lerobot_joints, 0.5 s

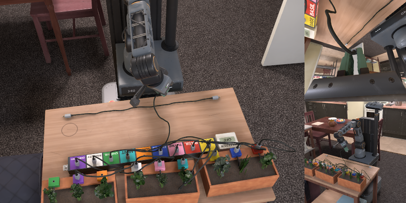R joints 1 9 93 20 93 39, 438 57 967, -24 35 -91, -68 -73 -9, 12. Torso joints 307. Base. Camera 1196 -68 1886, -61 7 -79, 11 99 0
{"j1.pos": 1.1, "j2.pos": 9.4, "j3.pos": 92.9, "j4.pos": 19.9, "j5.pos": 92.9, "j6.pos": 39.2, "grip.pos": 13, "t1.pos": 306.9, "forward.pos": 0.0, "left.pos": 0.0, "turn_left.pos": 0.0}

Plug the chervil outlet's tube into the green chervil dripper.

{"j1.pos": 9.6, "j2.pos": 14.4, "j3.pos": 78.9, "j4.pos": 8.0, "j5.pos": 91.1, "j6.pos": 27.1, "grip.pos": 0, "t1.pos": 306.9, "forward.pos": 0.0, "left.pos": 0.0, "turn_left.pos": 0.0}
